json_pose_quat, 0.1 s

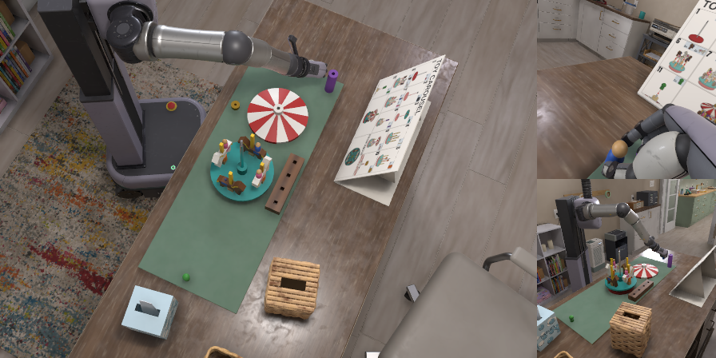R 626 -63 67, 13 48 -87, 97 -25 1, 8, tips 13 23 105, 13 49 106, 6 37 56, -8 35 49. Base. Camera 317 -1050 1671, 6 35 -93, 100 -9 4
{"arm": {"position": [0.626, -0.063, 0.067], "rotation": [0.156, -0.762, -0.594, -0.206], "gripper": 0.008, "thumb": [0.013, 0.023, 0.105], "index": [0.013, 0.049, 0.106], "middle": [0.006, 0.037, 0.056], "ring": [-0.008, 0.035, 0.049]}, "base": [0.000, 0.000, 0.000]}

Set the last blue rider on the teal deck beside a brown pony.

{"arm": {"position": [0.626, -0.062, 0.146], "rotation": [0.156, -0.762, -0.594, -0.205], "gripper": 0.000, "thumb": [0.013, 0.029, 0.103], "index": [0.014, 0.043, 0.104], "ring": [-0.008, 0.034, 0.050]}}
